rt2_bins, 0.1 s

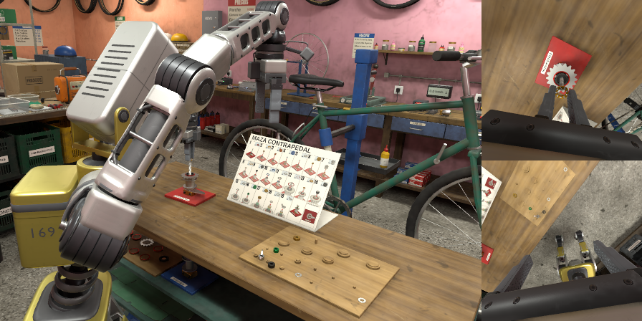R 403 26 497, 0 0 -100, 0 -100 0, 110. L 285 713 181, 0 0 -100, 55 83 0, 22. Base. Camera 153 -822 661, 21 93 -31, 98 -21 3

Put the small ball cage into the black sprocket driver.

0 128 128 128 128 128 128 0 128 128 119 128 128 128 255 128 128 128
